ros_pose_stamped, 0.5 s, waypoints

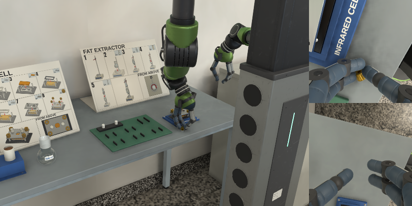R 389 -290 142, 0 0 -100, -95 -32 0, 20, tips 0 -19 146, 12 18 146, -12 18 146. L 295 6 17, 2 -3 -100, -96 -28 -1, 1, tips 0 11 145, 12 -3 144, -12 -12 147. Base. Camera -678 854 681, 75 -53 -40, -57 -82 2
right_pose: {position: {x: 0.3888, y: -0.2895, z: 0.1423}, orientation: {x: 0.813, y: -0.583, z: 0.000, w: 0.002}}
right_gripper: {position: 0.0197}
right_thumb: {thumb_x: 0.0000, thumb_y: -0.0190, thumb_z: 0.1455}
right_index: {index_x: 0.0115, index_y: 0.0179, index_z: 0.1464}
right_middle: {middle_x: -0.0115, middle_y: 0.0178, middle_z: 0.1463}
left_pose: {position: {x: 0.2948, y: 0.0057, z: 0.0173}, orientation: {x: 0.800, y: -0.600, z: 0.019, w: 0.006}}
left_gripper: {position: 0.0007}
left_thumb: {thumb_x: 0.0000, thumb_y: 0.0105, thumb_z: 0.1445}
left_index: {index_x: 0.0115, index_y: -0.0026, index_z: 0.1438}
left_middle: {middle_x: -0.0115, middle_y: -0.0120, middle_z: 0.1468}
base: {forward: 0.0000, left: 0.0000, turn_left: 0.000}

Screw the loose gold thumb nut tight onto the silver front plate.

right_pose: {position: {x: 0.3889, y: -0.2895, z: 0.1422}, orientation: {x: 0.813, y: -0.583, z: 0.000, w: 0.003}}
right_gripper: {position: 0.0205}
right_thumb: {thumb_x: 0.0000, thumb_y: -0.0191, thumb_z: 0.1455}
right_index: {index_x: 0.0115, index_y: 0.0186, index_z: 0.1469}
right_middle: {middle_x: -0.0115, middle_y: 0.0179, middle_z: 0.1463}
left_pose: {position: {x: 0.2942, y: 0.0067, z: 0.0218}, orientation: {x: 0.798, y: -0.599, z: 0.071, w: 0.014}}
left_gripper: {position: 0.0000}
left_thumb: {thumb_x: 0.0000, thumb_y: 0.0041, thumb_z: 0.1416}
left_index: {index_x: 0.0115, index_y: -0.0023, index_z: 0.1435}
left_middle: {middle_x: -0.0115, middle_y: -0.0021, middle_z: 0.1439}
